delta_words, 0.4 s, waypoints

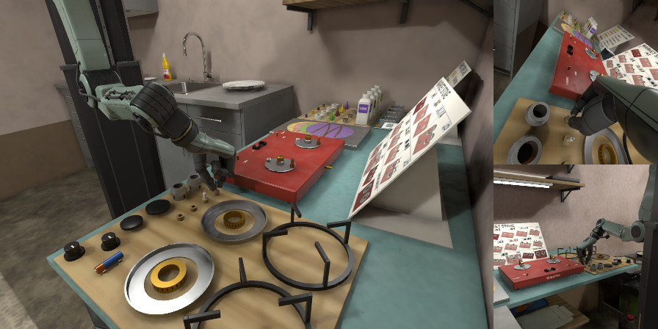R -96 330 588, 0 100 0, 83 0 56, 0, tips 19 46 148, 22 67 150, 8 53 79, -14 50 70. Base. Camera 373, -2 43 90, 100 4 0

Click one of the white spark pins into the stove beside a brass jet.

R up 20 tipaway 0t501513496i502488495m500501497r500501498 B500500500
